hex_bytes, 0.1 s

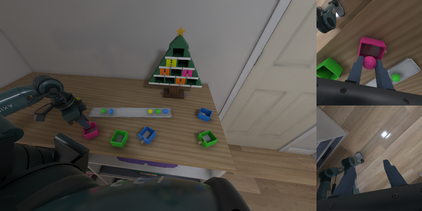R 473 370 -70, 0 100 -1, 76 -1 -65, 60. L -321 411 325, 12 99 8, -52 0 85, 26. Base. Head 26 43. Camera 488, 0 68 73, 100 0 0

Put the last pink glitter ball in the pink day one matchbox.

80080080080080080074D816807882800800800C97800800800800800
